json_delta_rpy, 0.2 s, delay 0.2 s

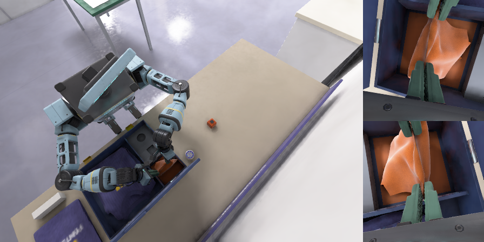R 617 -60 888, 22 53 -82, 97 0 26, 6. L 615 29 910, 25 -22 -94, -97 0 -26, 2. Base. Camera 871 -13 1850, -37 25 -89, 66 75 -6

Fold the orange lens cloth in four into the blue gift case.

{"right": {"position": {"x": 12.5, "y": 4.0, "z": -7.7}, "rotation": {"roll": -1.9, "pitch": -1.9, "yaw": -0.5}, "grip": 0.04}, "left": {"position": {"x": 12.4, "y": 4.1, "z": -10.5}, "rotation": {"roll": -0.5, "pitch": -1.8, "yaw": -0.2}, "grip": 0.00}}
